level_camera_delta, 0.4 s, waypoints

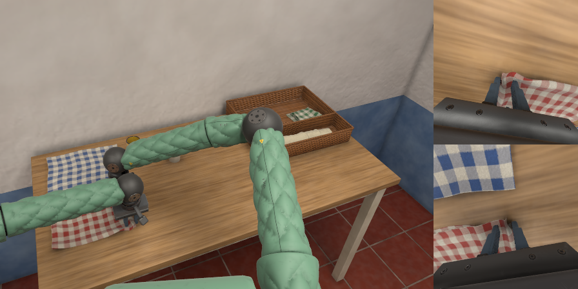R -310 1005 886, -2 100 -2, 91 3 41, 27. L -265 1004 803, -12 98 16, -91 -4 -42, 24. Base. Camera 1019, 2 63 78, 100 -4 0

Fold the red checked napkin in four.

R498503499499500501490 L497502498500500501491 B500500500
